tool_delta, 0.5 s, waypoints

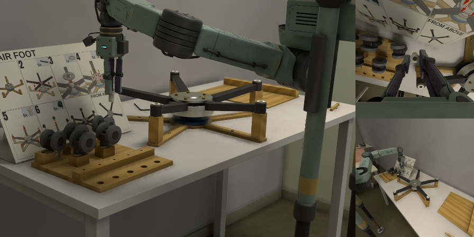R -179 353 1609, 0 100 0, 36 0 93, 21. Base. Camera 513, 1 26 96, 100 -3 0

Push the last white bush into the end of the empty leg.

R500499500500500500479 B520485501
